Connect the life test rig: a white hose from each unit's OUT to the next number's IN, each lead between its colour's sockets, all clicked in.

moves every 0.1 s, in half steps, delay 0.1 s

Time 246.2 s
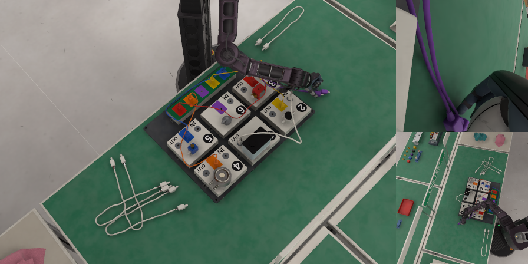C564 R599867474556576468524522594012t513522604i513556606m506536562r492534555l482532550e510812484

Rt499500500i501493500
Rt500501499i500497499
Rt500507499i501492498l500501500
Rt501513497i502488496m500500498r500500498l500501498
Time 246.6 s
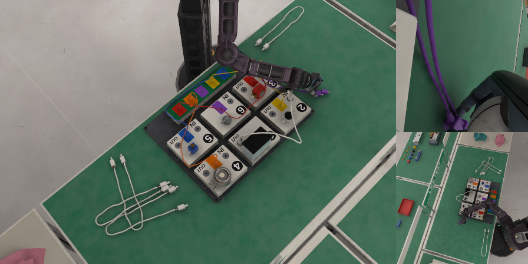C564 R599867474556577468524522594010t513522605i513553606m506536562r492534555l482532550e510812484

Rt501516496i502485495m500500497l501500498
Rr500500498l501500498
Rm500500497r500500498l501500498
Rm500500497r500500498l500500498
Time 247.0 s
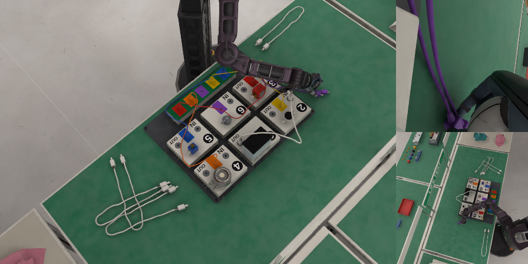C564 R599867474556577468524522594007t513524605i513552606m506537560r492534553l483533548e510812484

Rr500500498l500500498
Rm500500497r500500498l500500498
Rr500500498
Rm500500498r500500498l500501498
Rm500500498r500500498
Rr500501498
Rm500501498l500501499
hold
Rr500501499
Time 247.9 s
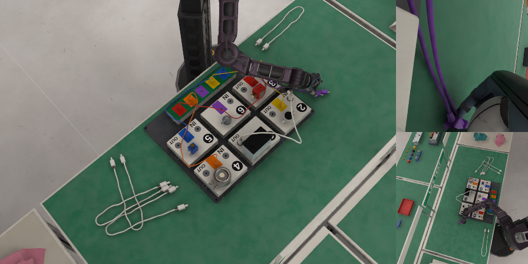C564 R599867474556577468524523594008t513524605i513552606m506538553r492536547l482535543e510812484

hold
hold
Rr499501499
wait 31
R502500503
hold
hold
hold
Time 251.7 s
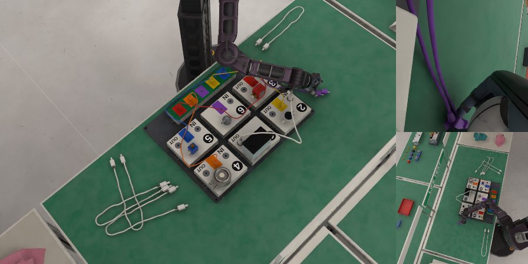C564 R599867474556577468524523594007t512524604i513551606m506538553r491536547l482535543e510812484

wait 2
Rt501514496
Rt501509497i501492497m500500502r500500501l500500501
Rt500501499i500501499m500499506r500498505l500499503
Rt500497500i500506500m500498507r500499505l501498506
Rt500496500i500507500m499499507r500499504l500499504
Ri500506500
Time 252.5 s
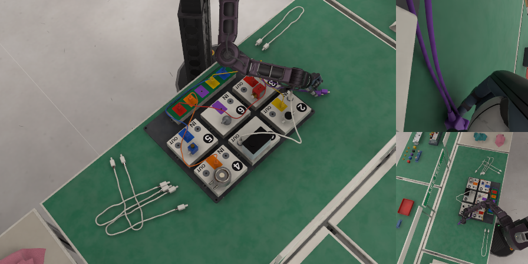C564 R599867474556577468524522594009t512523604i513554605m506536559r491535551l482533547e510813484

Ri499506500r500500502l500500501
Rm500501502l501500501
Ri499504501
Ri500504501m500500501r500500501l500500501
R501498502l500500501
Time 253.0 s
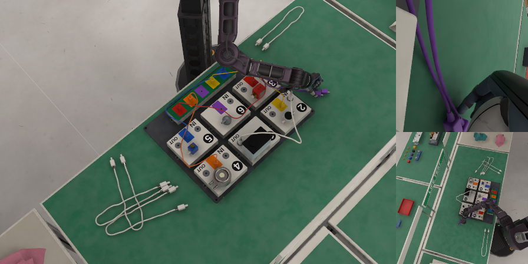C564 R599867474556577468524522594015t512520604i512559605m505537563r491535554l482533549e510812484

R501488502
R499476503r500499501
R493462504i500498500
R487460506i500497500
